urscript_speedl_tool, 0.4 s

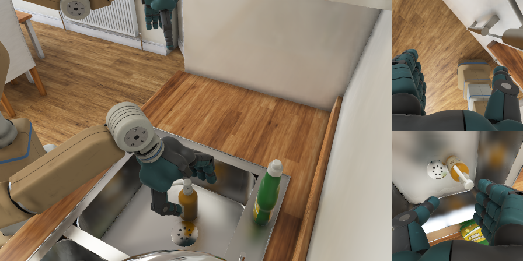R -26 616 423, 37 92 11, 50 -30 81, 81, tips 0 -55 180, 43 52 184, 14 52 184, -14 52 184, -43 52 184. L -131 535 1120, 0 100 0, 31 0 -95, 156, tips 0 97 180, 43 -93 183, 14 -93 183, -14 -93 183, -43 -93 183. Camera 812, 0 70 72, 100 0 0

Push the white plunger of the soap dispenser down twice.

speedl(in_tool([-0.024, -0.044, 0.027, 0.00, 0.00, 0.00]), a=5) # right
rq_move(121) # right
set_thumb([0.000, 0.000, 0.000]) # right
set_index([0.000, 0.000, 0.000]) # right
set_middle([0.000, 0.000, 0.000]) # right
set_ring([0.000, 0.000, 0.000]) # right
set_little([0.000, 0.000, 0.000]) # right
speedl(in_tool([0.000, 0.000, 0.000, 0.00, 0.00, 0.00]), a=5) # left
rq_move(0) # left
set_thumb([0.000, 0.000, 0.000]) # left
set_index([0.000, 0.000, 0.000]) # left
set_middle([0.000, 0.000, 0.000]) # left
set_ring([0.000, 0.000, 0.000]) # left
set_little([0.000, 0.000, 0.000]) # left
